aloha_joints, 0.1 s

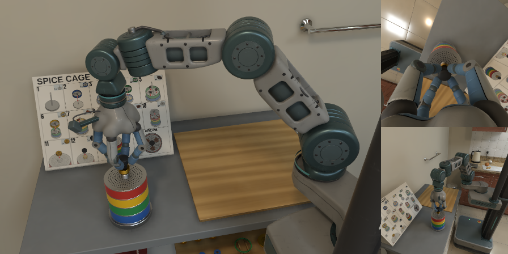R joints -17 -54 35 69 0 75 89, 376 488 198, 0 0 -100, 95 -31 0, 26, tips 0 -22 157, 23 0 157, 0 23 157, -23 0 157. Torso joints 573. Base. Camera -318 449 744, 81 -16 -56, -20 -98 -1
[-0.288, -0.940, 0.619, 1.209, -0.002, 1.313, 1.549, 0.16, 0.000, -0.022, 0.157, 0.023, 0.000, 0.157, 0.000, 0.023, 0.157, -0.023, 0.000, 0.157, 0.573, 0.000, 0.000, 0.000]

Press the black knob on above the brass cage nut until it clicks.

[-0.289, -0.938, 0.619, 1.207, -0.004, 1.315, 1.550, 0.20, 0.000, -0.026, 0.157, 0.027, 0.000, 0.157, 0.000, 0.027, 0.157, -0.027, 0.000, 0.157, 0.574, 0.000, 0.000, 0.000]
